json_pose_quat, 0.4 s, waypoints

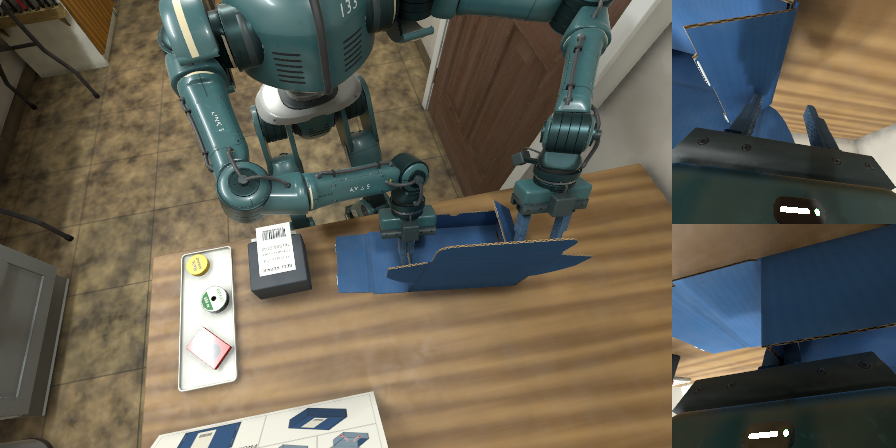R 475 59 827, 49 -12 -86, 26 97 1, 2. L 553 287 923, 48 -10 -87, 25 97 2, 59. Base. Camera 691 -132 1544, -44 9 -90, 32 94 -6
{"right": {"position": [0.475, 0.059, 0.827], "rotation": [0.260, 0.128, 0.957, -0.030], "gripper": 0.002}, "left": {"position": [0.553, 0.287, 0.923], "rotation": [0.253, 0.123, 0.959, -0.022], "gripper": 0.059}, "base": [0.000, 0.000, 0.000]}

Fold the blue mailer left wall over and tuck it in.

{"right": {"position": [0.474, 0.058, 0.819], "rotation": [0.257, 0.122, 0.958, -0.038], "gripper": 0.000}, "left": {"position": [0.549, 0.264, 0.886], "rotation": [0.258, 0.126, 0.958, -0.028], "gripper": 0.063}}
